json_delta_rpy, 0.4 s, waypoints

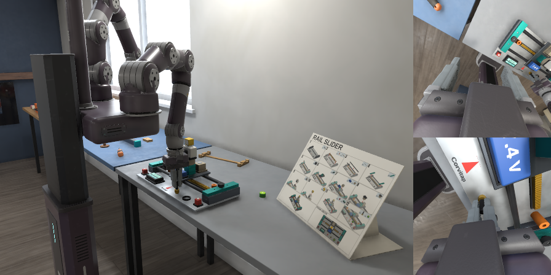R 258 -71 57, 0 0 -100, 98 -19 0, 11. L 303 353 351, 0 0 -100, 34 -94 0, 85. Base. Camera -410 -1140 567, 59 77 -24, 79 -61 -1

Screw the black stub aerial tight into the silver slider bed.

{"right": {"position": {"x": 0.0, "y": 0.1, "z": 0.4}, "rotation": {"roll": 0.4, "pitch": -0.2, "yaw": -34.6}, "grip": 0.00}, "left": {"position": {"x": -0.2, "y": 0.0, "z": -0.1}, "rotation": {"roll": 0.0, "pitch": -0.1, "yaw": 0.0}}, "base": {"forward": -0.1, "left": 0.0, "turn_left": 0.0}}
